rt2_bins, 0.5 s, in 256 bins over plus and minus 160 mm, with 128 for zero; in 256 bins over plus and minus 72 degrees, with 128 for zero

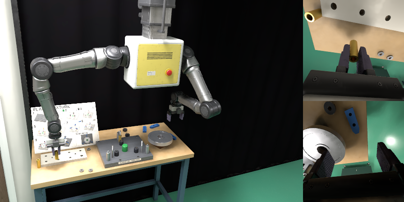R 120 -270 163, 0 0 -100, 0 -100 0, 94. L 14 570 102, 0 1 -100, -1 -100 -1, 19. Base. Camera -1324 610 945, 84 -40 -37, -40 -91 7

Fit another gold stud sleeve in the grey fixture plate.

0 128 128 128 128 128 128 0 122 75 194 128 128 107 254 128 128 128
